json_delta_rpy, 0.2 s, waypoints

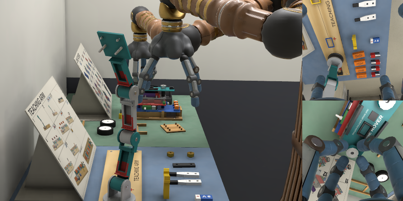R 597 -350 153, 0 0 -100, 23 97 0, 29, tips 0 -25 179, 25 0 179, 0 24 179, -24 0 179. L 480 333 287, 0 0 -100, -78 -63 0, 195, tips 0 110 179, 110 0 179, 0 -110 179, -110 0 179. Base. Camera 506 1751 652, 2 -96 -27, -100 -2 2

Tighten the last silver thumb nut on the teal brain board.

{"right": {"position": {"x": -0.1, "y": 0.2, "z": -1.4}, "rotation": {"roll": 0.0, "pitch": 0.1, "yaw": 17.0}, "thumb": {"thumb_x": 0.0, "thumb_y": 0.6, "thumb_z": -0.6}, "index": {"index_x": 0.3, "index_y": 0.0, "index_z": 0.2}, "middle": {"middle_x": 0.0, "middle_y": 0.3, "middle_z": 0.1}, "ring": {"ring_x": -0.4, "ring_y": 0.0, "ring_z": 0.2}}, "left": {"position": {"x": -0.2, "y": -0.3, "z": -0.4}, "rotation": {"roll": -0.1, "pitch": -0.1, "yaw": 0.0}}, "base": {"forward": 0.1, "left": -0.1, "turn_left": 0.0}}
